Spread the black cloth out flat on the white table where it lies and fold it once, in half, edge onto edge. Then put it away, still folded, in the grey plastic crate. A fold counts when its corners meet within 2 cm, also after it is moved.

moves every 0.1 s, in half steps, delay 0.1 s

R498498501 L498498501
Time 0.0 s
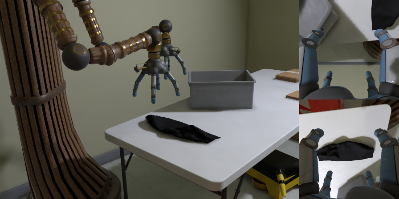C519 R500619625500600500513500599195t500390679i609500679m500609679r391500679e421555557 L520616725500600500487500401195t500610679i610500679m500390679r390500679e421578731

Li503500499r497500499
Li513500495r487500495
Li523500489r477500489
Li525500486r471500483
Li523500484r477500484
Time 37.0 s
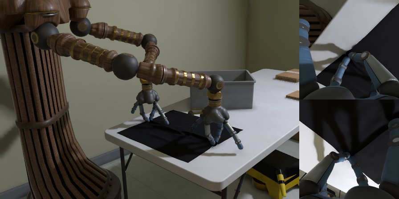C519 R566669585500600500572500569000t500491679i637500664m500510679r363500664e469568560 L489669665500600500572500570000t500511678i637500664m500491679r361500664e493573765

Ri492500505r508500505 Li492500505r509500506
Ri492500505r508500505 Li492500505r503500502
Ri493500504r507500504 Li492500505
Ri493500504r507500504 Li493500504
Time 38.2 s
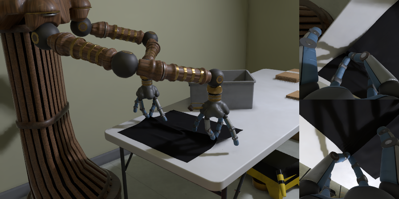C519 R566660585500600500572500569000t500491679i616500677m500510679r384500677e468563556 L489660665500600500572500570000t500510679i616500677m500491679r375500673e494568766

R498480501 L501482502
L501494502
hold
hold
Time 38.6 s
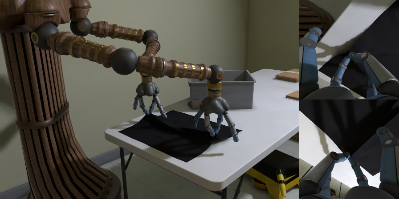C519 R566658585500600500572500569000t500491679i616500677m500510679r384500677e468561556 L489658665500600500572500570000t500510679i616500677m500491679r375500673e494566766

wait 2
R495478498 L495480498
R491456495 L490458493
R485440487 L485442487e511468490
R481432482 L481434482
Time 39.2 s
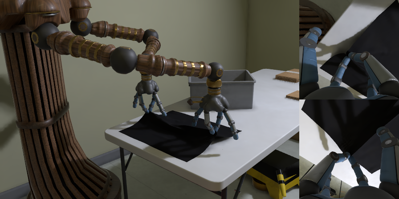C519 R565652584500600499572500569000t500491679i615500677m500510679r384500677e467557551 L488652664500600500571500570000t500510679i616500677m500491679r375500673e496562765

R474428472e486462469 L473428475
R466426465e478462462 L467428467
R461424459e472464458 L464426461
R457422456e466464456 L461422459500502500500
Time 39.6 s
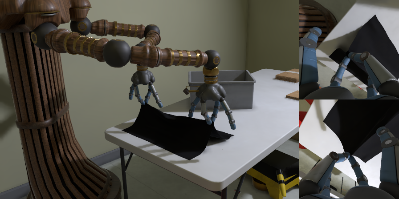C519 R560638579501600499572500569000t500491679i615500677m500510679r384500677e462550544 L483638658500600500572500570000t500510679i616500677m500491679r375500673e498557760

R457420454501502502500e463460458 L457422456
R454424453e464462461 L457426454
R450432449e458466458 L450434450
R443442445 L444444447
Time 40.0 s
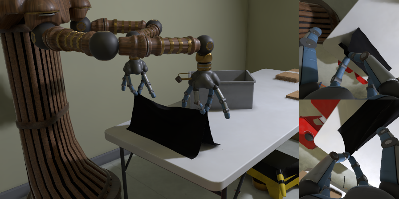C519 R550621568501600499573500569000t500491679i615500677m500510679r384500677e452541532 L474621648501600500572500569000t500510679i616500677m500491679r375500673e501548748

R438454438 L437456441
R432466435501500502500e437484454 L434470438
R430478435e434486458 L430480435
R428488434e433494461 L428488434e492496407
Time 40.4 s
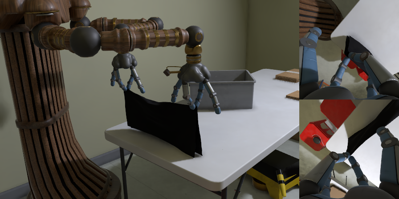C519 R535610552501600500573500569000t500491679i615500677m500510679r384500677e433534518 L459611633501600500572499569000t500510679i616500677m500491679r374500673e502543724

R428494434e431498461 L427494437e489494406
R428492436 L428496436e481498407
R434502445e439508473 L434504445e480508419
R445508453e451516481 L445510453e479510432
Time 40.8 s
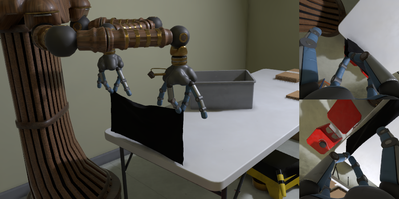C519 R521610539500600500573500569000t500491679i615500677m500510679r384500677e420532511 L445610620501600501572499569000t500510679i616500677m500491679r374500673e500542707

R456526463e464524484 L456524463e485518449
R469534470e471520489 L467534471
R476548482e481528493 L476550482
R483550488e494530496 L486552489
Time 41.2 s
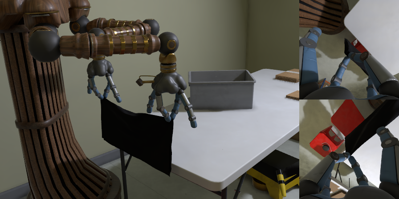C519 R511615530500600500573500569000t500491679i615500677m500510679r384500677e410536507 L435615610500600501572499569000t500510679i616500677m500491679r374500673e495545694

R491544495 L490544493
R492530497 L493532499
R493514499 L496516500
R496502502
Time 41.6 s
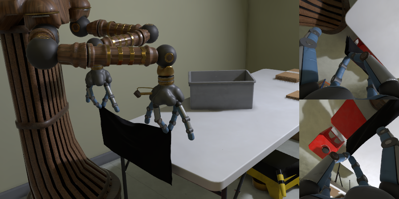C519 R509625528500600500573500569000t500491679i615500677m500510679r384500677e407541507 L433625608500600500572500569000t500510679i616500677m500491679r374500673e494551692

hold
hold
hold
hold
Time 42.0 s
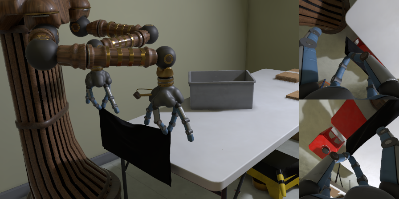C519 R509626528500600500573500569000t500491679i615500677m500510679r384500677e407542507 L433626608500600500572500569000t500510679i616500677m500491679r374500673e494552692

L497498504
L498498505
hold
hold
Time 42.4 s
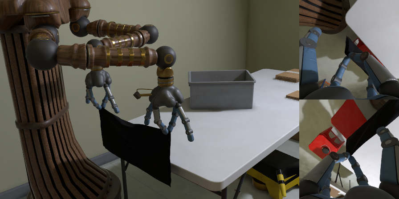C519 R509626528500600500573500569000t500491679i615500677m500510679r384500677e407542507 L433626608500600500572500569000t500510679i616500677m500491679r374500673e494552692

R499498503
hold
hold
R499496503
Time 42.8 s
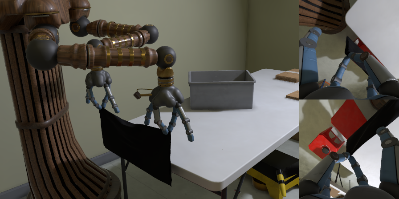C519 R509626528500600500573500569000t500491679i615500677m500510679r384500677e407542507 L433626608500600500572500569000t500510679i616500677m500491679r374500673e494552692

hold
hold
hold
hold
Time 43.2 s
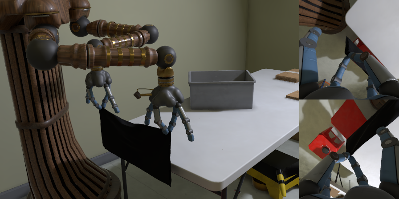C519 R509625528500600500573500569000t500491679i615500677m500510679r384500677e408542507 L433626608500600500572500569000t500510679i616500677m500491679r374500673e494552692

hold
hold
hold
hold
R511510515 L510510513
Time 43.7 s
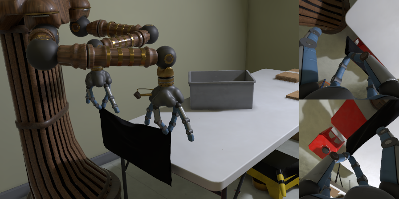C519 R509626528500600500573500569000t500491679i615500677m500510679r384500677e408542507 L433626608500600500572500569000t500510679i616500677m500491679r374500673e494552692

R523522527 L525524526
R538534540 L538534540e515516551
R546540547 L546540547e518514562
R548544551 L547546549e517516565
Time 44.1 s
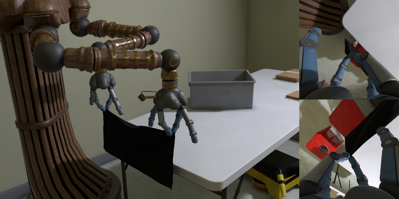C519 R516632534499600500573500569000t500491679i615500677m500510679r384500677e417546510 L439631614500600500572500569000t500510679i616500677m500491679r374500673e497555703

R547544549 L547546549
R548540551 L549542548
R548540551e561526536 L550542550
R550540551e562522539 L550542550
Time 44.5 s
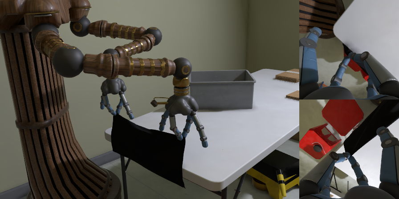C519 R527642544499600500573500569000t500491679i615500677m500510679r384500677e430552517 L451642625500600500572500569000t500510679i616500677m500491679r374500673e500559718

R550538551 L550540551
R551536553 L551538553
R551534553 L551534553
R551532553 L553534552e500504566
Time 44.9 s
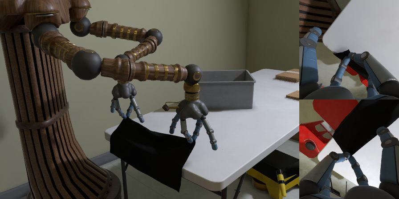C519 R537650554499600500573501569000t500491679i615500677m500510679r384500677e440557524 L461650635500600500572500569000t500510679i616500677m500491679r374500673e500562729

R553530552 L553532552e498500563
R550530551 L550530551e497502559
R547526549 L547530549e494506554
R540522543 L542524542e494502545
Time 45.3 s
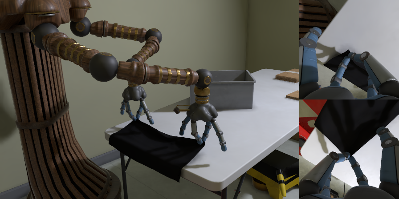C519 R549658566499600500573501569000t500491679i615500677m500510679r384500677e452562536 L473658646500600500572500569000t500510679i616500677m500491679r374500673e500562743

R535518537 L535520537
R532516531 L533516533
R530516532 L532516531
R531516534 L533516533
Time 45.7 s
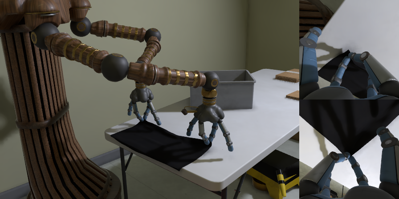C519 R559663574499600500573500569000t500491679i615500677m500510679r384500677e463566549 L483663655500600500572500569000t500510679i616500677m500491679r374500673e498563754

R531514534 L531516534
R527510529 L526514528
R520508524e525504544 L521510521
R510504513 L510504513
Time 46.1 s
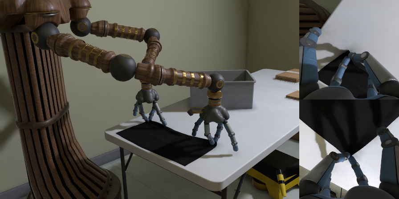C519 R566667581499600500573500569000t500491679i615500677m500510679r384500677e468568558 L490667661500600500572500569000t500510679i616500677m500491679r374500673e497563760

R502498504
hold
hold
hold
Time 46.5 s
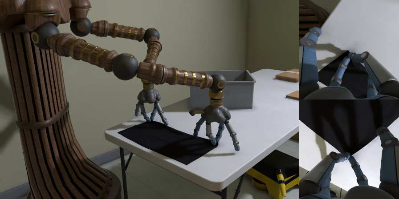C519 R567667582500600500573500569000t500491679i615500677m500510679r384500677e469568559 L491668662500600500572500569000t500510679i616500677m500491679r374500673e497563761

hold
Rt500514491i503500499m500479486r497500499 Lt500486491i503500499m500522485r495500496
Rt500501496i514500493m500494493r486500492 Lt500499496i513500493m500506493r490500493
Rt500486500i522500487m500511498r483500490 Lt500512499i521500488m500488498r482500487
Rt500482501i521500487m500518500r474500482 Lt500517501i526500483m500481500r484500488
Rt500481502i517500487m500521503 Lt500517502m500478502
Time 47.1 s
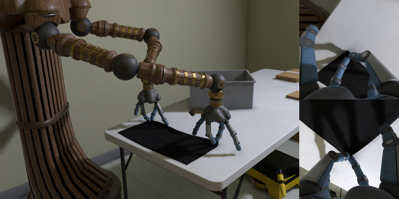C519 R567667582500600500573500569008t500484677i631500669m500512676r371500670e469568559 L491668662500600500572500569008t500516677i631500669m500489676r365500667e497563761

Rt500491501i511500491m500512503 Lt500508501i510500492m500487502
Rt500498500r495500496 Lm500495501r495500496
Li501500499m500500501r495500496
R499488503 L499490503i502500498
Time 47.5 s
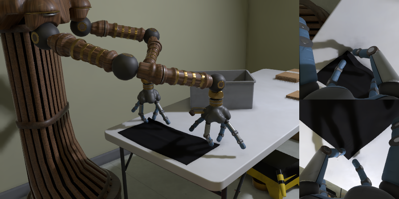C519 R567667582500600500573500569038t500471679i644500659m500528679r355500658e469568559 L491668662500600500572500569037t500528679i644500659m500472678r358500662e497563761

R499472503 L500472504r498500498
R491454500 L496456495r498500498e506472499
R476442491 L487444482i503500497e510468484
R457450478 L473450462r497500497e513480465
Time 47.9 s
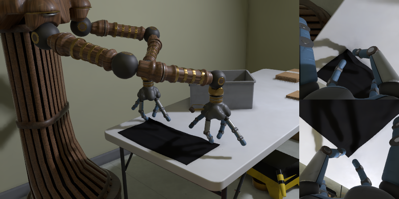C519 R567662582500600500573500569037t500472679i645500658m500528679r354500657e468565556 L491662662500600500572500569036t500528679i644500660m500472679r356500660e497560761

R439470464 L460470443e513496443
R434488462 L457486436
R440494466e460496452 L463494444r496500496
R451496476e469498466 L472496458r496500496
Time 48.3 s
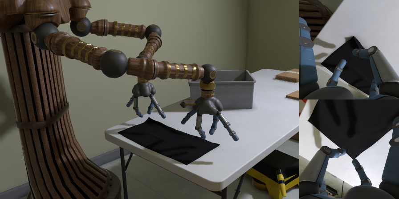C519 R553655575500600500573500569037t500472679i645500658m500528679r354500657e456560539 L482655649500600500572500569036t500528678i644500660m500472679r357500660e500558747

R466496483e479500479 L478496473
R479496492 L484498485
R490496498
hold
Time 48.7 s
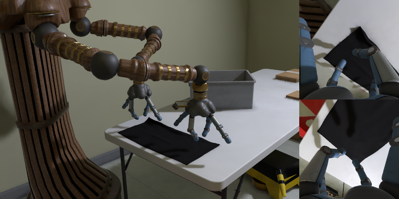C519 R547654571500600500573500569037t500472679i645500658m500528679r354500657e452560535 L478654644500600500572500569036t500528678i644500660m500472679r357500660e501559742

hold
hold
hold
R490514498 L492514502
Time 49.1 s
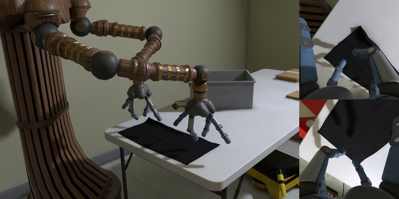C519 R547654571500600500573500569037t500472679i645500658m500528679r354500657e452560535 L478654644500600500572500569036t500528678i644500660m500472679r357500660e501559742

R482532495 L486532502
R479546492 L484546503
R480550494e492528502 L486550502
R487544500e499522507 L490544502
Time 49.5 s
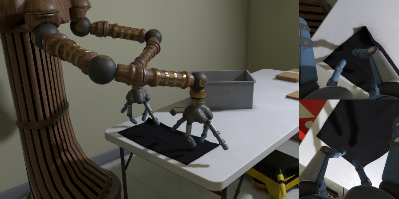C519 R544662569500600500573500569037t500472679i645500658m500528679r354500657e449564534 L476662644500600500572500569036t500528678i644500660m500472679r357500660e500563741

R494530501 L496532502
R492520497 L495520498
R488512493 L485512492
R479502483 L475504481
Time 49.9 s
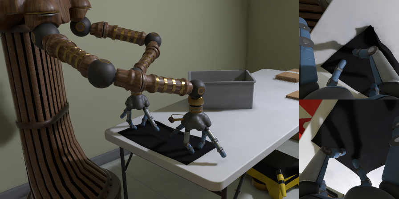C519 R542669569500600500573500569036t500472679i645500658m500528679r354500657e448567534 L474669643500600500572500569035t500528678i644500660m500474678r357500660e499568740

R470502474 L468502473e500506467
R467502471 L463502469t500500501m500497502e498508459
R466502470 L462502467m499496502e497512460
R467502471 L463502469e495514460
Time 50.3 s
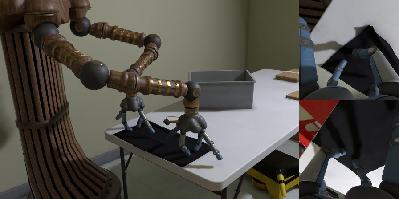C519 R536669563500600500573500569035t500473678i645500658m500528679r354500657e443568529 L468669637500600500572500569033t500528679i644500660m500475678r357500660e498570733

R467502471t500498501 L464502470m499495502e496510462
R471502476 L468502473m500495502
R478502481 L475502479m500495502
R487502491m499500500 L486502489m500494502
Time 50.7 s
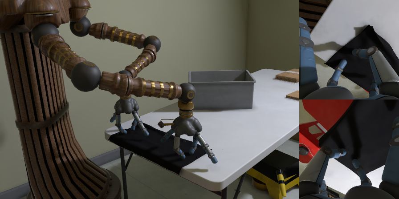C519 R530669557500600500573500569035t500473678i645500658m500528679r354500657e436567524 L461669630501600500572499569034t500528679i644500660m499474678r357500660e498571724

L495502498
R496502502t500497501 Lm501494502
hold
Rm500500501
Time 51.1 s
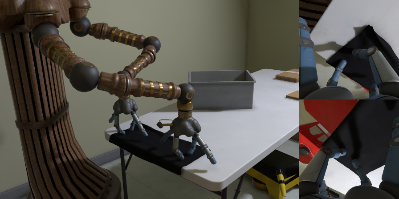C519 R529669556500600500573500569035t500473678i645500658m500527678r354500657e435567523 L460669629500600500572500569035t500527679i644500660m500472678r357500660e497572723

hold
hold
Rm500501501
hold
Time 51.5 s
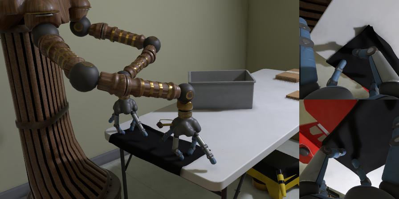C519 R529669556500600500573500569035t500472679i645500658m500527679r354500657e435567523 L460669629500600500572500569035t500527679i644500660m500472678r357500660e497572723

Lt500501500m501495503
Rt500498502
hold
Rm501502501
R498502501
Rt500497501
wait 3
R496482502m500502500 L498482501m501494503
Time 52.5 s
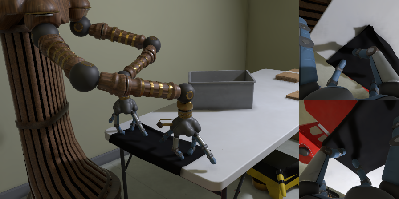C519 R529669556500600500573500569036t500472679i645500658m500527679r354500657e435567523 L460669629500600500572500569035t500528679i644500660m500473679r357500660e497572723

R496462500e499478494 L499462503
R494454496t500501499m500500499e498472492 L507450506500498500500m500499500
R489458494500498500500t500502499m500499500 L516446510500494500500m499504498
R483466492500492500500 L530438517500488500500
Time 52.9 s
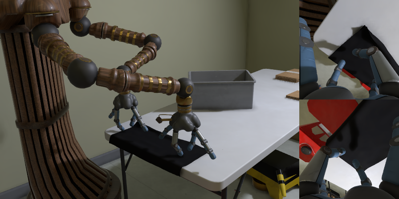C519 R528661555500600500572500569038t500471679i645500658m500528679r354500657e433562521 L462659630500600500571500571040t500528679i644500660m500469681r357500660e499567725

R479474488500490500500 L543432522500480500500
R476476482500488500500 L554426526500476500500m500502499e511456543
R475474481500488500500 L557422528500476500500e510452544
R473474480500488500500 L557420528500476500500e507454543
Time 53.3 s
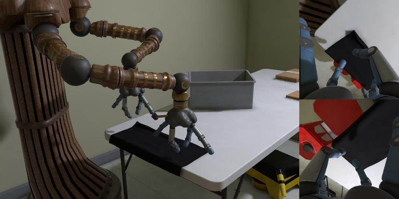C519 R523656551500600500566500575036t500472679i645500658m500528679r354500657e428558517 L473643635500600499558500582037t500528679i644500660m500472679r357500660e501558735

R473474480500488500500 L557422528501476502500
R474476481500488500500 L563424530501476502500
R475476481501488502500 L567430530500476500500
R476480482501490502500 L572438532502478499500e500462538
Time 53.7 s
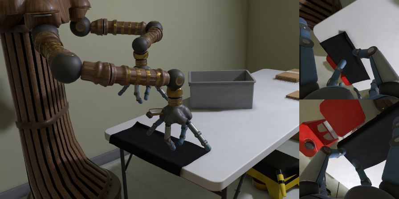C519 R518651547500600500559500581036t500472679i645500658m500528679r354500657e423556514 L485628641500600499543501590037t500528679i644500660m500472679r357500660e502551743

R477484484500490500500 L579446532502478499500e499462531
R477488484500488496500e474488488 L585454531498474496500
R480488485503486492500e467494487 L586466533496472495500
R482492486505486491500 L591476535495474494500
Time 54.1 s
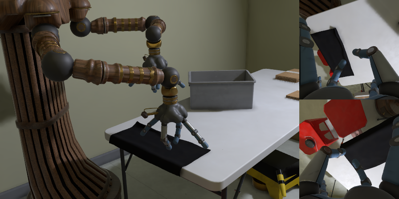C519 R514648543502600501552498586036t500472679i645500658m500528679r354500657e416553511 L504617647501600498525501597037t500528679i644500660m500472679r357500660e501543752

R484498490507486490500 L593488534494474492500
R486498489505486491500 L594492531494476492500
R487500491505488491500 L594496531495478494500e496500515
R485500492505488491500 L596498530495478494500e497498512
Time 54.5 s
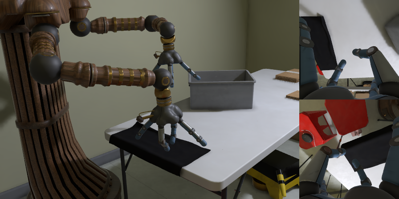C519 R511648540510599506540490591036t500472679i645500658m500528679r354500657e405555507 L528614655506600495505505600037t500528679i644500660m500472679r357500660e499542761

R484500490505488491500 L595498533496478491500e497502512
R485502492505488491500 L595498533496478491500e498508505
R489498492504488489500 L596494530494478492500e501504497
R487500491505490491500 L594498531495478494500e500506496
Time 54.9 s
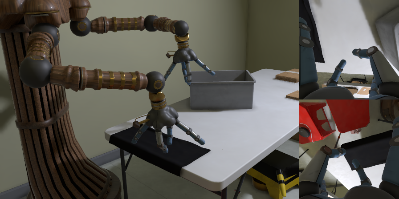C519 R508648538516598511531485594036t500472679i645500658m500528679r354500657e397557506 L550613662512599493488509599037t500528679i644500660m500472679r357500660e499542763

R485502492507490490500 L595500533495478494500e502508490
R486498489505488491500 L596496530496478491500e505502482
R487502491505488491500 L594498531496476491500e504506480
R489498492505488491500 L594496531494476492500e506506475
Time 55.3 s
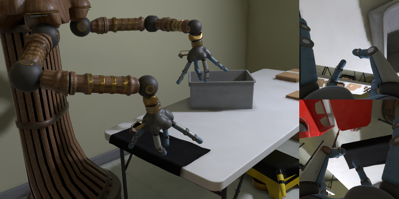C519 R506649536521597516522480595036t500472679i645500658m500528679r354500657e391560505 L569614668517598492473512596037t500528679i644500660m500472679r357500660e499543761

R487498491505488491500 L594496531494478492500e506502471
R485502492505488491500 L596500530496478491500e509504458
R487500491505488491500 L595496529496478491500e511504448
R487500491505488491500 L593496529496478491500e511508442
